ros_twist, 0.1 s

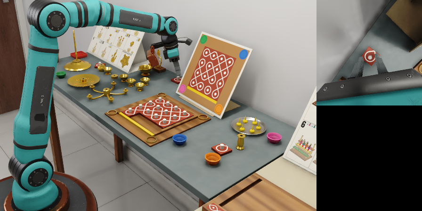R 801 76 53, 22 -14 -96, -52 -86 0, 32. Camera -83 -1249 703, 45 76 -46, 86 -51 0

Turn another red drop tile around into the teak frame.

twist: {linear: {x: 0.001, y: 0.000, z: -0.048}, angular: {x: 0.00, y: 0.00, z: 0.00}}
gripper: {position: 0.032}
